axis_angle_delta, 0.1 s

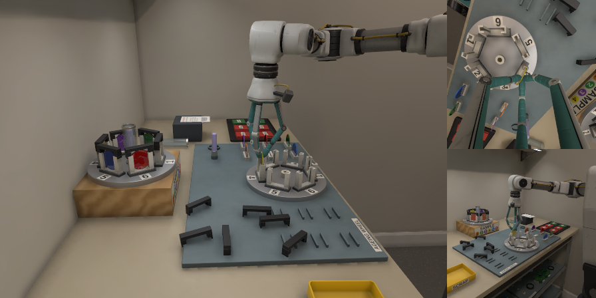R 564 -189 99, 0 -1 -100, 100 4 0, 0, tips 0 -6 199, 4 4 199, -4 4 199. Base. Camera 679 570 414, -2 -93 -37, -100 2 0

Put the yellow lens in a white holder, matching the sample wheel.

position: 0.0 -0.1 -1.4; rotation: -0.13 -0.98 -0.13 0.1; gripper: 2.8; thumb: 0.0 2.1 -0.9; index: -2.5 -1.7 -1.4; middle: 2.3 -1.5 -1.3
